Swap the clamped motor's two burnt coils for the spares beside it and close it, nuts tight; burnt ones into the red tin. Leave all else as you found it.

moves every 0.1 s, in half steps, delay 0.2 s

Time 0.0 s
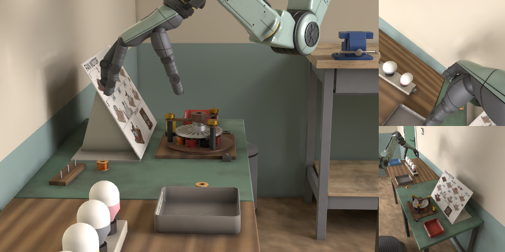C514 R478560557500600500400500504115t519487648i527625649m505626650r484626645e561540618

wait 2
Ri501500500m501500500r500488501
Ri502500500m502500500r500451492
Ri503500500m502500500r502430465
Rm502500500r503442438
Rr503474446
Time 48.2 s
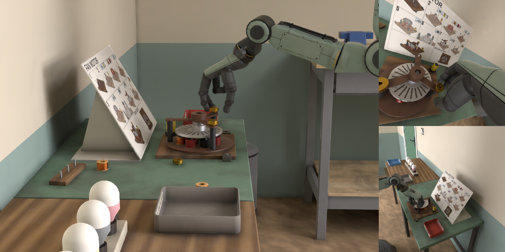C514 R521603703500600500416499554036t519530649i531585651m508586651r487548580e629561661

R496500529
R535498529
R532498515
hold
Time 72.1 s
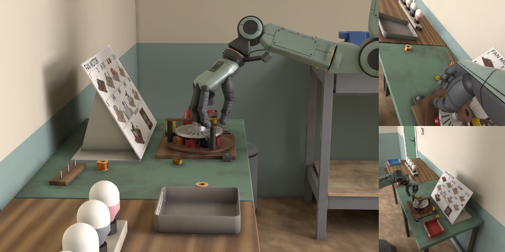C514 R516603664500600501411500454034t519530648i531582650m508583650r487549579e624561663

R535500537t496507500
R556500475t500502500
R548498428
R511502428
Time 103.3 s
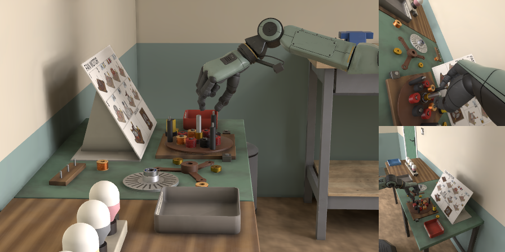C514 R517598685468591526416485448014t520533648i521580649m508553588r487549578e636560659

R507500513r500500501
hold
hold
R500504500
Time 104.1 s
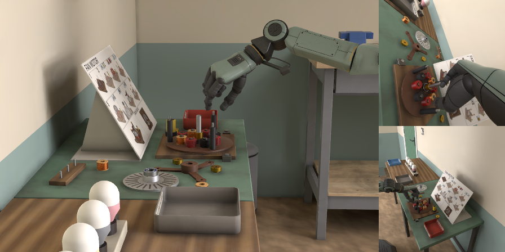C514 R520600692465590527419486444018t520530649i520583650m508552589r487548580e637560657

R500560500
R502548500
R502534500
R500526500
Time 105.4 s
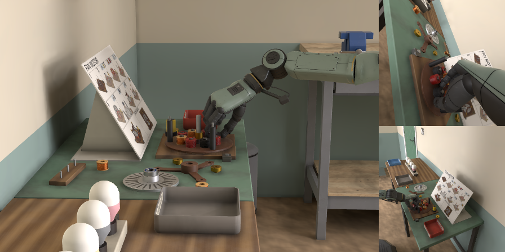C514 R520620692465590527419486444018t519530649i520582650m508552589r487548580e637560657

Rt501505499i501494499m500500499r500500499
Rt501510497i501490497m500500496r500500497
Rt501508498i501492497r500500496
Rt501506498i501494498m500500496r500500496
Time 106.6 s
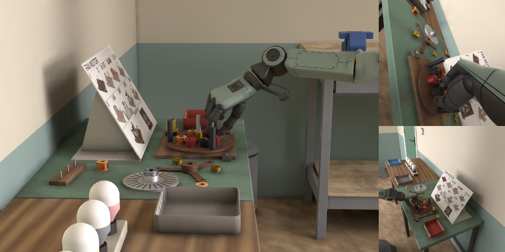C514 R520617692465590527419486444012t520533649i521578650m508553579r487549571e638560657

R500428502t500510498i501490498r500501498
R498430502500502498500t501511497i502489497r500501498
R495446515500512498500t501513497i502487497m500500499
R494468536500524500500t501514496i502486496
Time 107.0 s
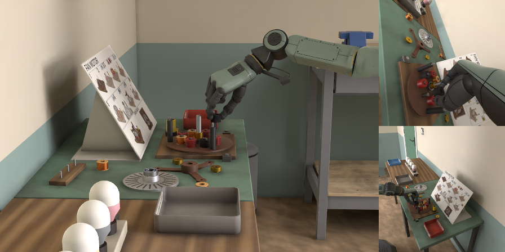C514 R520604692465590527419486444012t520534648i521578650m508554577r487550569e638560656

R490486559500538500500r500501500
R487496579500554500500
R483500590502562500500
R482500594502562500500
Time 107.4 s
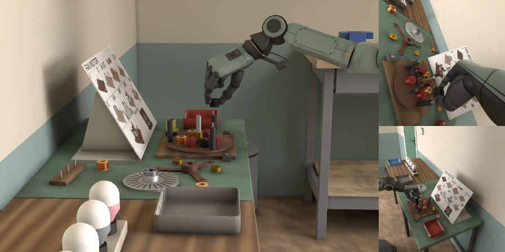C514 R519596700471590533410486459012t520534648i521577650m508554576r487551567e636560658

R483500592502562500500
R484500594502564500500
R482500596502564502500
R481498598504564499500
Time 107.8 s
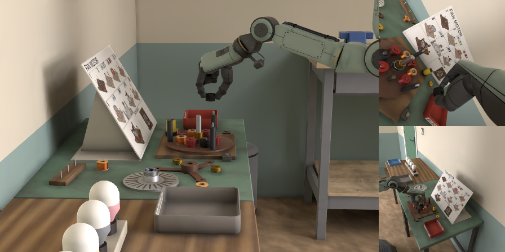C514 R516596721490590541401487505012t520534648i521577650m508554576r487552567e628561662

R481500600504566499500
R480504605502570500500
R482522594502562500500
R487546572504546499500
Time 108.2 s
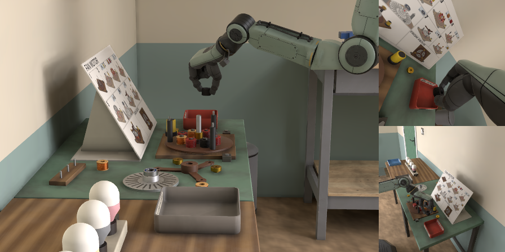C514 R513596743511590542416487552012t520534648i521577650m508554576r487552567e612559670

R493558544502530500500
R498554517502512500500
R500540502
hold
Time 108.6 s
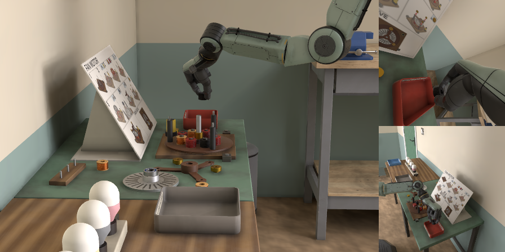C514 R511605759526590535440487579012t520534648i521577650m508554576r487552567e595554679

hold
Rt500509498i501490497
Rt500505499i501494498
R500512498
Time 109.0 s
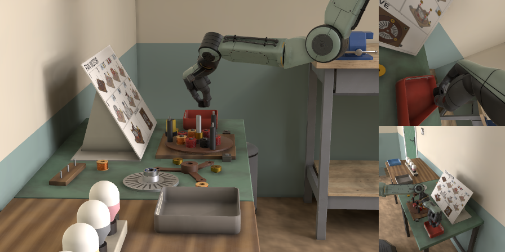C514 R511610759526590535441486579012t520534648i521577650m508554576r487552567e594553679

R499530496m500500501
R499544496i501494499r500499501
R500550498
R500546498t500507499
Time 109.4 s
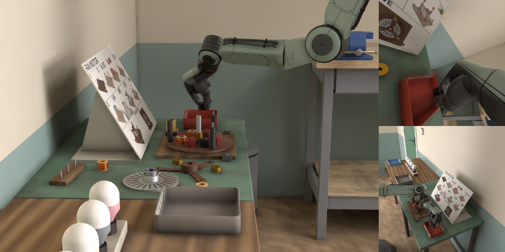C514 R511613759526590535441486579013t520533648i521578650m508554576r487552567e594553679

R500532500t500508498i501492498
R500518500t500510497i501490497r500501499
R502508500t500508498i501492498m500500499
Rt500505499i501494499
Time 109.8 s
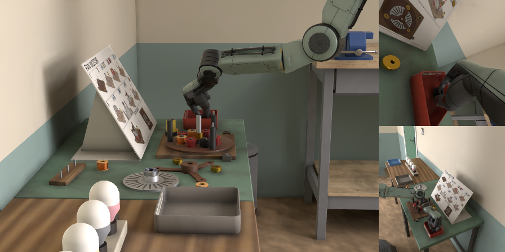C514 R511623759526590535441486579013t519534649i521578650m508554577r487551568e592553680

Rt500506499
Rm500500501r500499501
Rt500503499i500497499m500500501
Rt500500499i500500499m500501500r500501500
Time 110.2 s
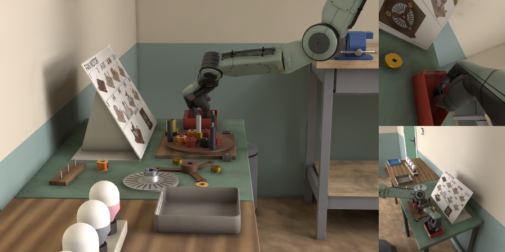C514 R511624759526590535441486579013t519533648i521578650m508554576r487552567e592552680

Rt500499500i500501500m500500499r500501499
hold
Rt500499500i500501500
Rt500499500i500501500
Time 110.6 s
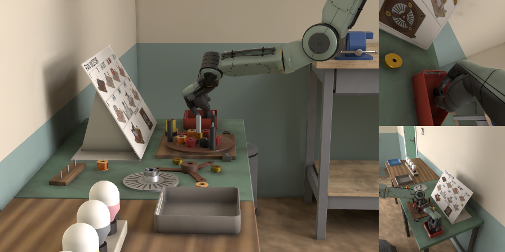C514 R511624759526590535441486579015t519532648i521579650m508554576r487552568e592552680

Rt500498500i499502500
Rm500500502r500499501
Ri499502500m500499507r500498506
Rm500498509
Ri500501500m500499508r500499506
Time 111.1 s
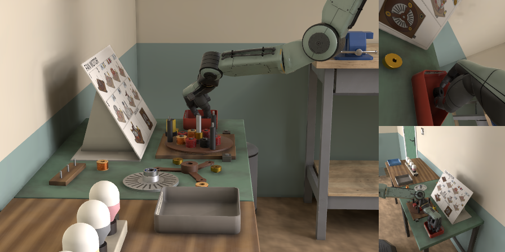C514 R511624759526590535441486579018t519530648i520581650m508554577r487551568e592552680

Rm500500506r500499506
Rm500501504r500499506
Rm500500503r500499504
R500494500
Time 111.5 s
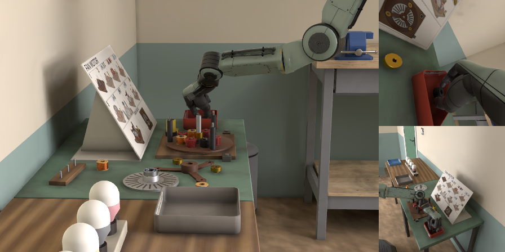C514 R511624759526590535441486579018t519530648i520583650m508552587r487549578e592553680

R500482500m500500502
R500462500
R500438500
R500442500
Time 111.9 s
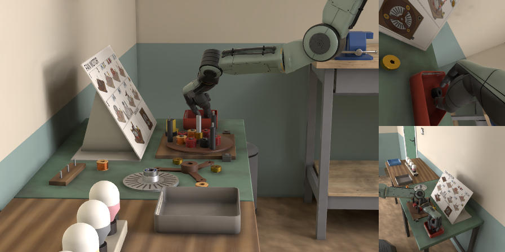C514 R511621759526590536441486579018t519530648i520583650m508552589r487549579e593553679

R500472500
hold
hold
hold
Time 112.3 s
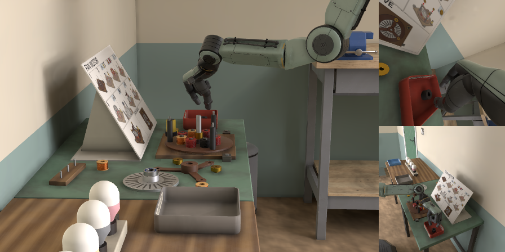C514 R511612758526590535441486579018t519530648i520583650m508552590r487549579e594554679

hold
R500478500t500497500i499502500
R499456496500498500500
R492436481500492500500i500502500
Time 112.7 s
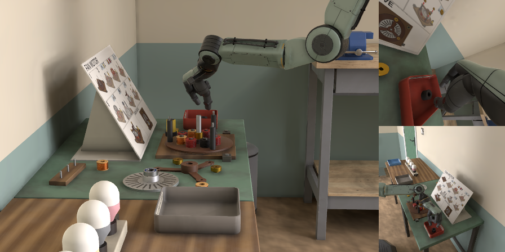C514 R511611759526590535441486579018t519530648i520583650m508552590r487549579e594553679

R485428460500484500500
R470446431500472500500
R461474406500462498500
R455492389500456498500
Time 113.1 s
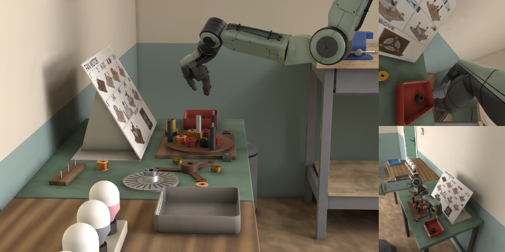C514 R508597753522590538433485573022t519527648i520585650m508552590r487549579e596555676

R452500382500452500500
R449502378498450500500
R449502378498448500500
R449502378498448500500
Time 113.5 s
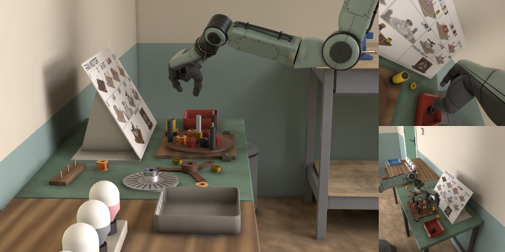C514 R498595728509589544412486546022t519527648i520585650m508552590r487549579e602557670

R449504380498448500500
R449502380498448500500
R449502380498450500500
R447502379498450500500
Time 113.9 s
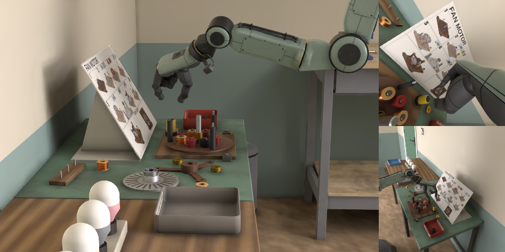C514 R486595701492589544401487509022t519527648i520585650m508552590r487549579e605558665

R445502381496448501500
R442502384496448501500
R434502387498450500500
R427502393498452500500
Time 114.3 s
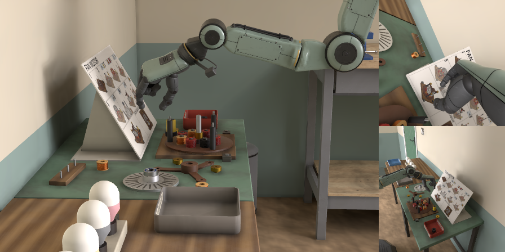C514 R473595675476590538405487471022t519527648i520585650m508552590r487549579e601557663

R421502401496454501500
R422508415496458501500
R425514428498464500500
R444536449498474500500
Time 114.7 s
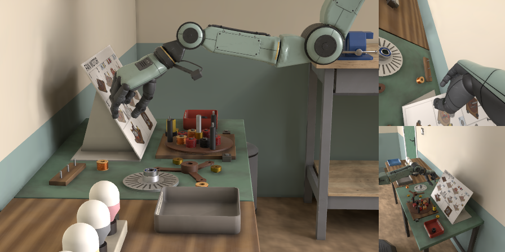C514 R457596652465590527421487440022t519527648i520585650m508552590r487549579e586552661

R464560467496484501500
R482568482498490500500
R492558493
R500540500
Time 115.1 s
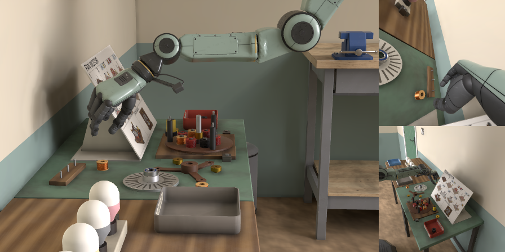C514 R445605641461590520433487427022t519527648i520585650m508552590r487549579e571543659

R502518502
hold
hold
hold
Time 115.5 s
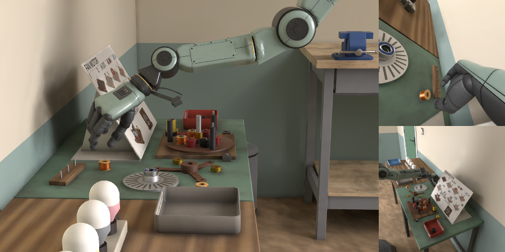C514 R445612641460590519433487427022t519527648i520585650m508552590r487549579e568541659

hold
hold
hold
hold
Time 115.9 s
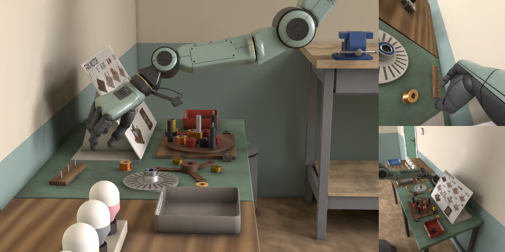C514 R445612641460590519433486427022t519527648i520585650m508552590r487549579e568541659

R500488500
R502478500
R516480499
R536488496
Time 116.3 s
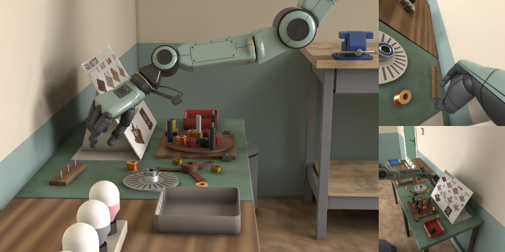C514 R445610641460590519433486427022t519527648i520585650m508552590r487549579e568541659

R552496495
R560502493
R546516494
R524528497
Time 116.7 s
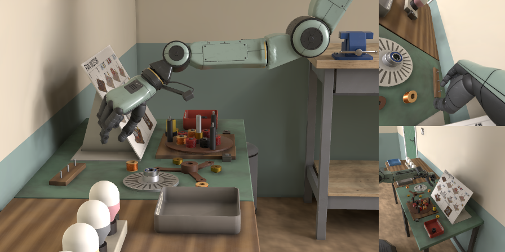C514 R454608640460590519433486427022t519527648i520585650m508552590r487549579e577547659

R508522500
hold
R500500500
hold
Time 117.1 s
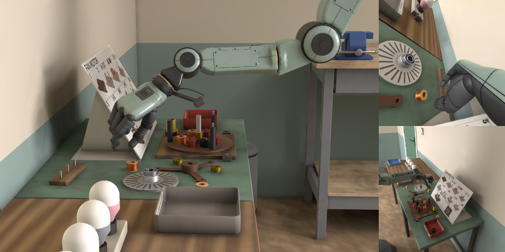C514 R459612639460590519433486427022t519527648i520585650m508552590r487549579e584551659

hold
hold
hold
hold
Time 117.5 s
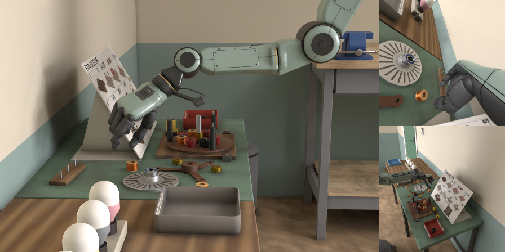C514 R459612639460590519433486427022t519527648i520585650m508552590r487549579e584551659

hold
R500488500
R502478500
R514480499
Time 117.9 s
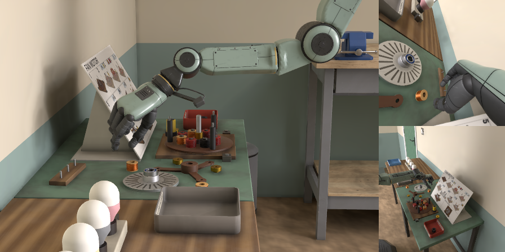C514 R459612639460590519433487427022t519527648i520585650m508552590r487549579e584551659

R528492498
R526510498
R516524499
R506520499
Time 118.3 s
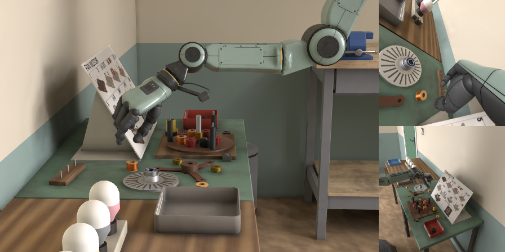C514 R463609639460590519433486427022t519527648i520585650m508552590r487549579e587552659

R500508500
hold
hold
hold
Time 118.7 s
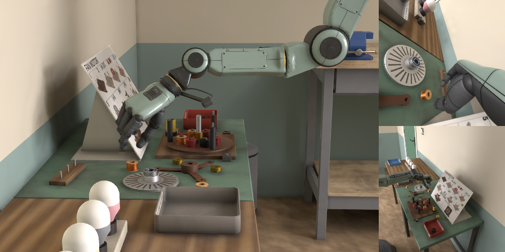C514 R464612639460590519433486427022t519527648i520585650m508552590r487549579e589553659

hold
hold
hold
hold
R500516500
